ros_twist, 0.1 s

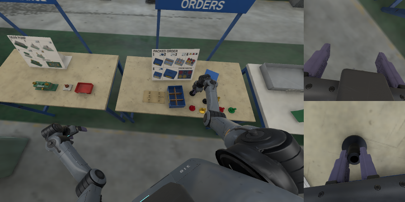R 380 -602 50, 0 0 -100, -88 47 0, 24. L 527 418 135, 0 0 -100, 0 -100 0, 94. Base. Camera 208 -28 925, 31 -18 -93, -51 -86 0

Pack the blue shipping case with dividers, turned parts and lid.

right_twist: {linear: {x: -0.002, y: 0.007, z: 0.104}, angular: {x: 0.00, y: 0.00, z: 0.00}}
right_gripper: {position: 0.000}
left_twist: {linear: {x: 0.000, y: 0.000, z: 0.000}, angular: {x: 0.00, y: 0.00, z: 0.00}}
left_gripper: {position: 0.094}
cmd_vel: {linear: {x: 0.000, y: 0.000}, angular: {z: 0.00}}
